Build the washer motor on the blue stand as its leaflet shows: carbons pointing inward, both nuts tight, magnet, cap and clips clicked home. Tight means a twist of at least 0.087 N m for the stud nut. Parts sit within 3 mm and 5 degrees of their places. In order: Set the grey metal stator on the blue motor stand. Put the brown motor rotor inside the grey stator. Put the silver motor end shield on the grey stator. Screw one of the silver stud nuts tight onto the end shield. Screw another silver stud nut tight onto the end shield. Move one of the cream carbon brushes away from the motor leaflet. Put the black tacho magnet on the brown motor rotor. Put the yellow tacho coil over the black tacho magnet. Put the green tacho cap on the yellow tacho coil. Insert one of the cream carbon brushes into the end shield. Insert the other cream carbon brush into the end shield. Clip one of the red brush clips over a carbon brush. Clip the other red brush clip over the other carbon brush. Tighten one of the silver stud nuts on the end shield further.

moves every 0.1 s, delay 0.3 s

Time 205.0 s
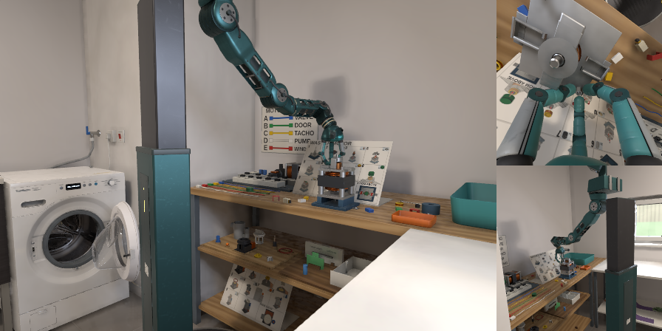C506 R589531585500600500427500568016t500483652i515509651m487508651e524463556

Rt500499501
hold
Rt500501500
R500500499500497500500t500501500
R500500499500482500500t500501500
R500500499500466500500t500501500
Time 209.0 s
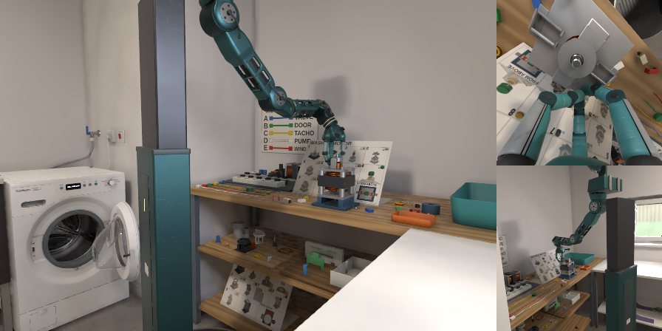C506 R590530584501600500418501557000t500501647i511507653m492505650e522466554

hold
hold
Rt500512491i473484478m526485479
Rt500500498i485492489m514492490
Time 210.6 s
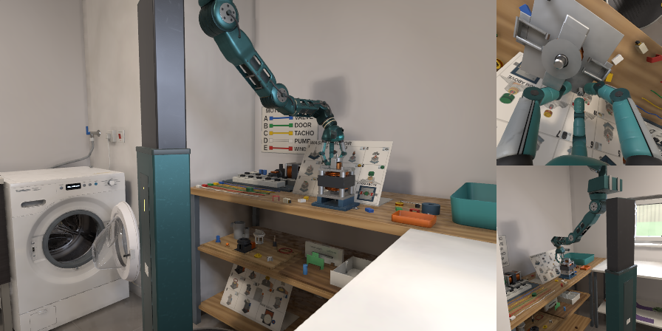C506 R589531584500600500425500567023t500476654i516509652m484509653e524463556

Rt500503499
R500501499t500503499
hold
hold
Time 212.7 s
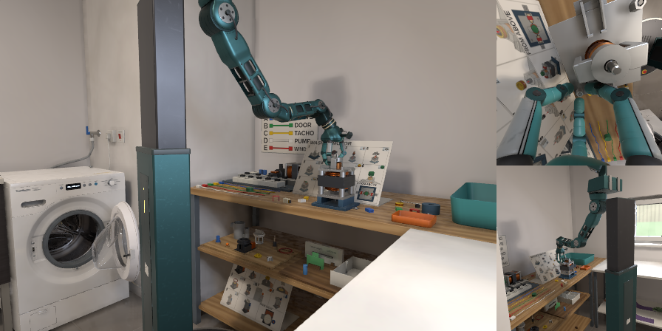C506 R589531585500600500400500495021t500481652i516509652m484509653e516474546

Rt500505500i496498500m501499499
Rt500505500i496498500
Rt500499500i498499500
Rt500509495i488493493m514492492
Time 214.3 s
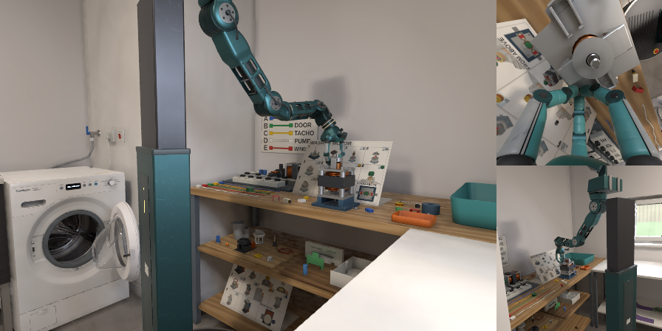C506 R589531584500600500404500527004t500490652i509505651m491505651e518472549

hold
hold
Rt500513493i485491490m516491490
Rt500499500i499500500m501500500
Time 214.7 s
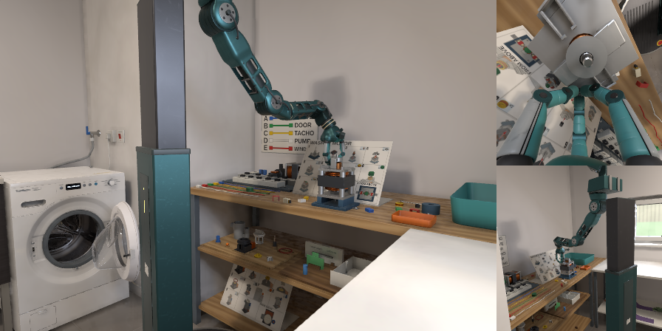C506 R589531584501600500406500533004t500490651i509505651m491505651e519470551

Ri501500500m499500500
R500500500t500499500i501501500m499501500
Rt500499499i501501499m499501499
Rt500498499i502501499m498501499
Rt500495500i504502500m495503500
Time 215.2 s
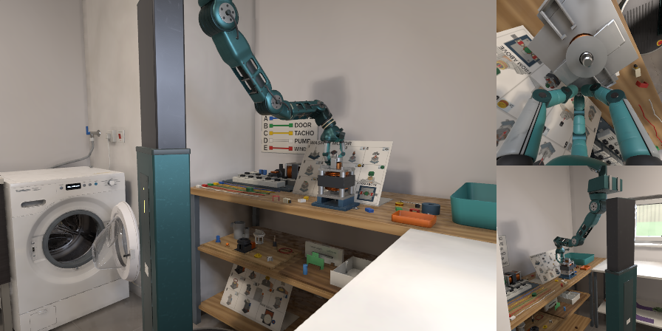C506 R589531584501600500406500533008t500488652i511506652m490506652e519470551

Rt500495501i505503501m495503501
Rt500496501i503502501
Ri502501501
hold
Ri501501501
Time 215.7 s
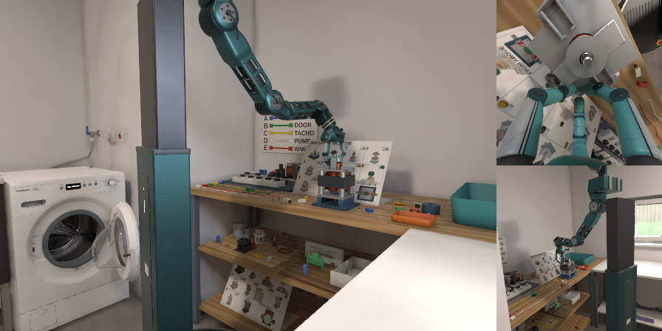C506 R589531584500600500406500533016t500484652i514508652m486508652e519470551

hold
Ri502501501
hold
R500497500t500494500i507504500m495503500
R500489500t500492500i510506500m494504500
R500481500i507504500
R500476501t500497500i502501500
R501477502500499499500
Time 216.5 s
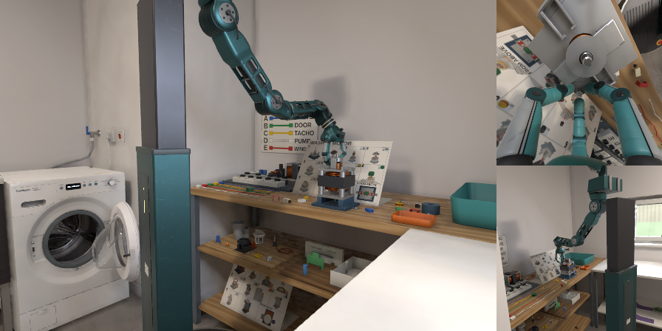C506 R589531584500600500406500533022t500481652i517510653m483510652e519470551

R503480504500498497500
R503485506500496496500
R504487508500495496500
R504487509500494495500
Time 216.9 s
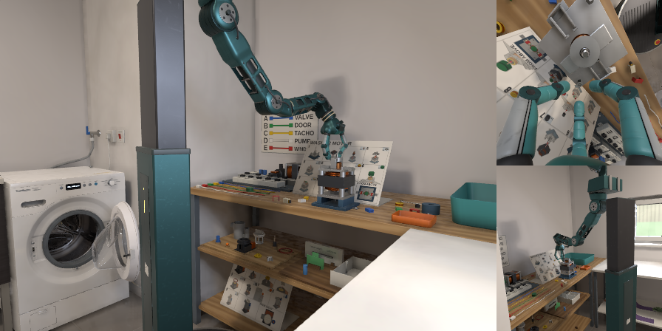C506 R589522585501600501406501533035t500474652i523513652m478513652e519470551

R505485511500494493500
R505484512499494492500
R505482513499493492500
R505481514499492492500
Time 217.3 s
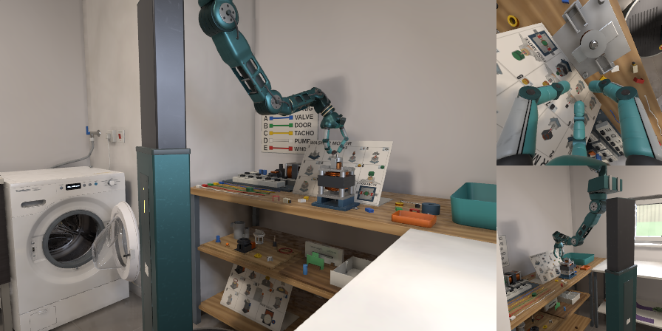C506 R591516588507600501404507527035t500474652i523513652m478513652e518470552

R505480514500492491500
R504479514500493491500
R503479513500493491500
R503480512499493491500
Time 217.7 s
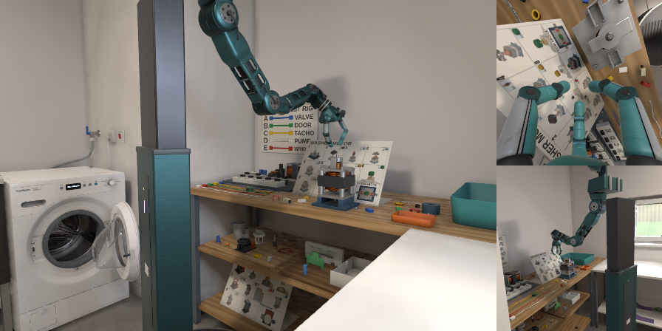C506 R593509593518598501403518517035t500474652i523513652m478513652e516470554

R502481511499494492500
R501481511499494492500
R501482511500495493500
R500487508500496494500
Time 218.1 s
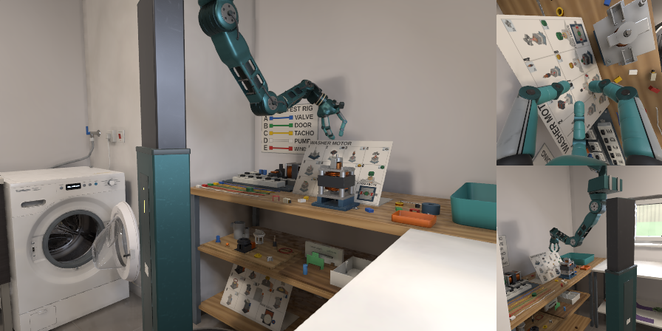C506 R595500599531595503405531507035t500474652i523513652m478513652e514471555

R500493504500498497500
hold
hold
B500500499
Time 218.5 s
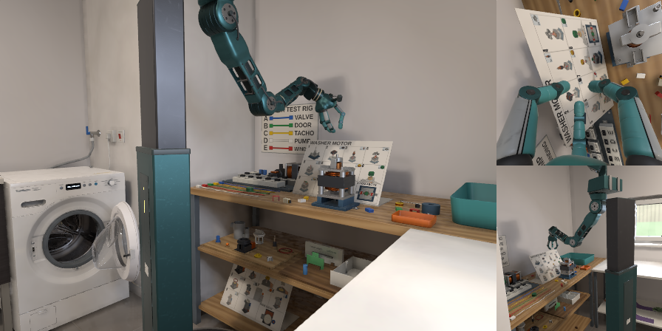C506 R595493603540592505408540500035t500474652i523513652m478513652e513471556

B500500494
B500500487
B500500479
R501499499 B500500472
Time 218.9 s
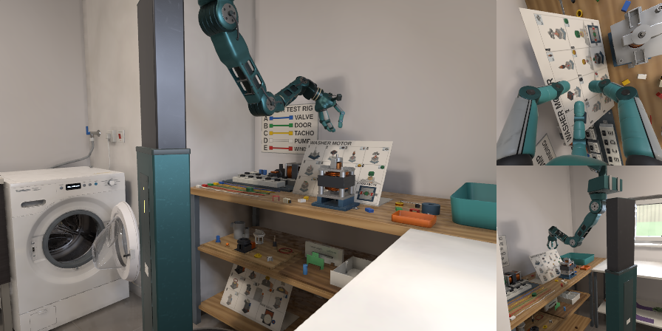C506 R595492603540591505409541499035t500474652i523513652m478513652e513471556

B500500465
R501500498 B500500459
B500500453
B500500447
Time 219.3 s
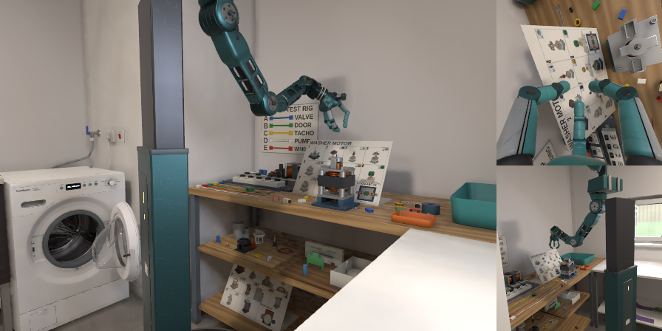C506 R600492596541591503409541504035t500474652i523513652m478513652e515471553

B500500442
B500500437
B500500432
R501500499 B500500426
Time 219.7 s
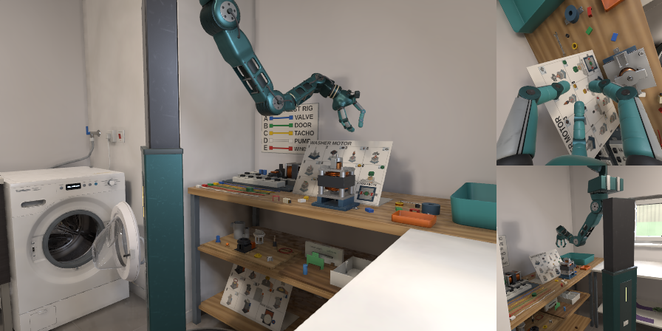C506 R611492576541591498410541516035t500474652i523513652m478513652e521471545

B500500423
B500500420
B500500418
B500500415
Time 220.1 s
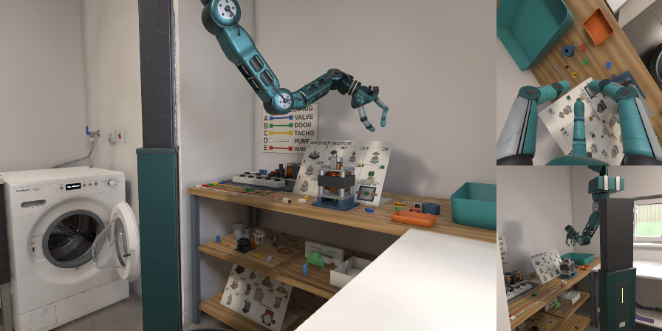C506 R621493545539591490415540533035t500474652i523513652m478513652e527471532

B500500412
B500500411
B500500411
B500500410
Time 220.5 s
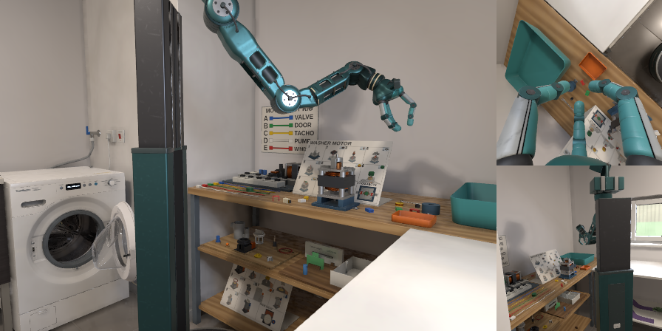C506 R626493505536591481425540552035t500474652i523513652m478513652e531471515

R499499500 B500500410
B500500412
B500500414
B500500416
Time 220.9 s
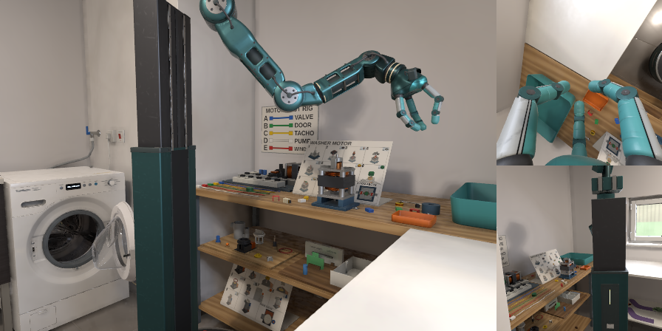C506 R619493463530591473441540570035t500474652i523513652m478513652e530471496

R500500500 B500500418
B500500421
B500500426
B500500430
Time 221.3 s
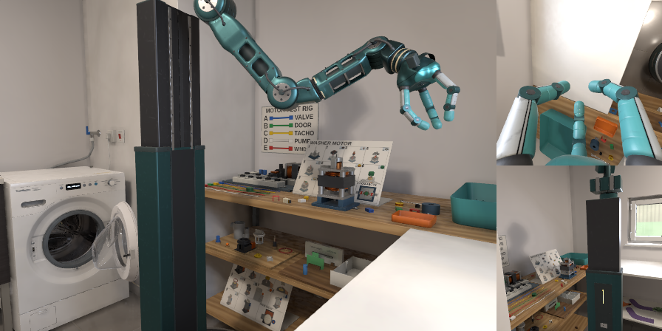C506 R603492424522591466460540582035t500474652i523513652m478513652e525471479

R500500501 B500500435
B500500439
B500500446
B500500452
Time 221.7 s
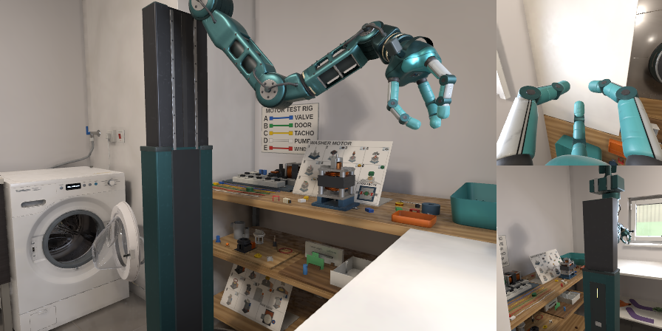C506 R582492394514591462478540589035t500474652i523513652m478513652e517471465

R501500501 B500500458
B500500464
B500500471
B500500478
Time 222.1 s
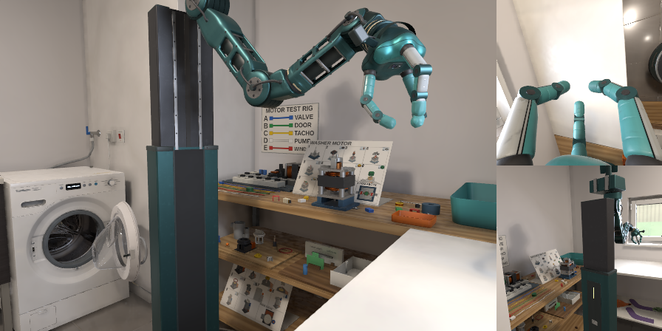C506 R562492376508591460493540591035t500474652i523513652m478513652e510471456

B500500484
R501499501 B500500491
hold
R501500500
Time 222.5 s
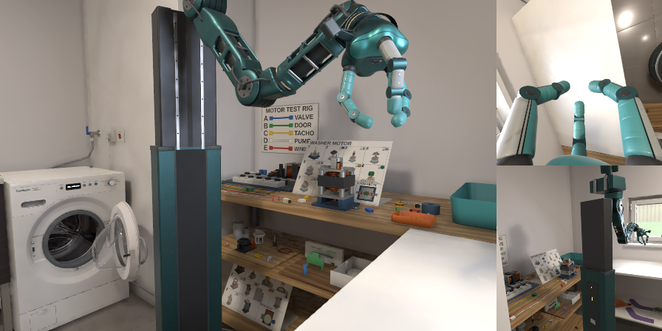C506 R550493367505591460501540591035t500474652i523513652m478513652e505471451

hold
R500500500
hold
hold
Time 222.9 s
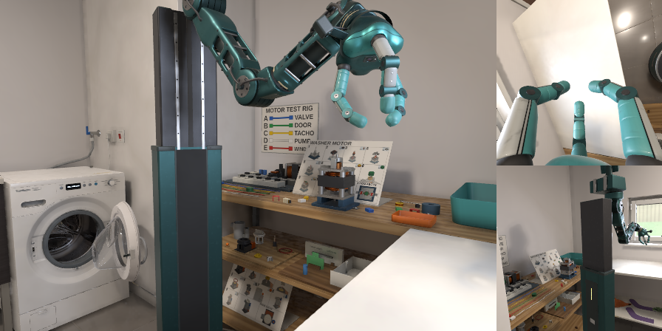C506 R548492366504591459503540591035t500474652i523513652m478513652e504471450

hold
B497500500
B488500500
B475500500
B462500499
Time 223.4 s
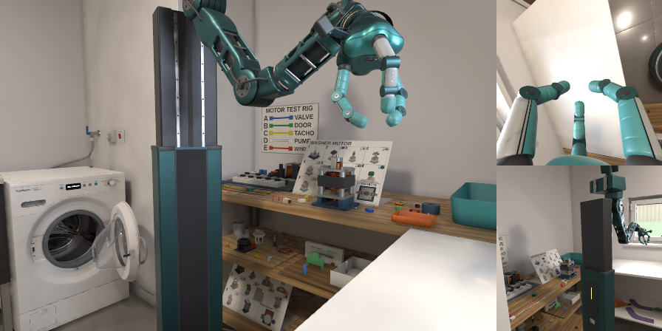C506 R548492366504591459502541591035t500474652i523513652m478513652e504471450

B451500499
B442500499
B436500500
B433500500
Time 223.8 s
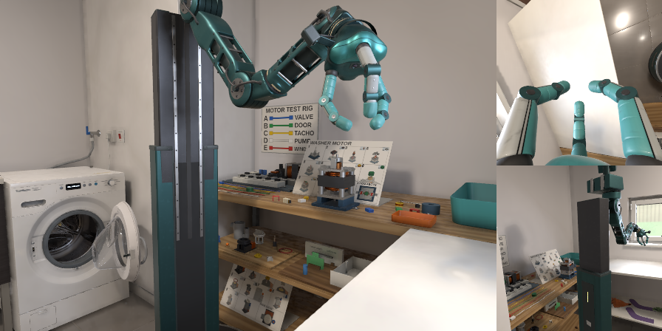C506 R543493375504592460502540592035t500474652i523513652m478513652e500471458

B435500500
B438500499
B444500499
B453500500
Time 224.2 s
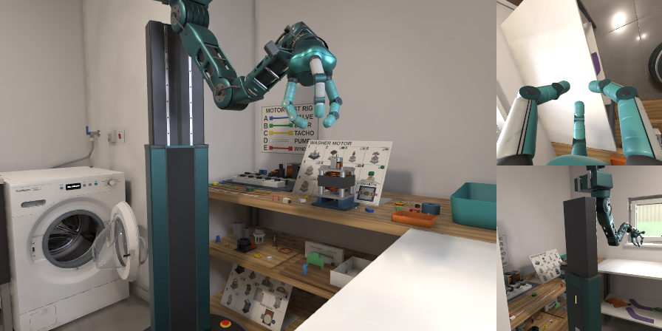C506 R530492399504591459503541591035t500474652i523513652m478513652e488471481

B465500500
B478500500
hold
B499500504
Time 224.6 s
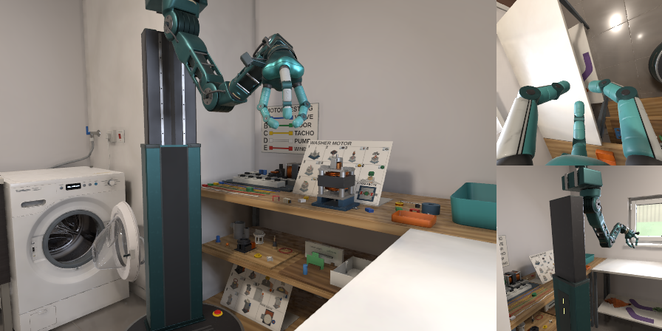C506 R519492419504591459503541591035t500474652i523513652m478513652e477471501

B501500510
B500500518
B500500525
R500497504 B500500532
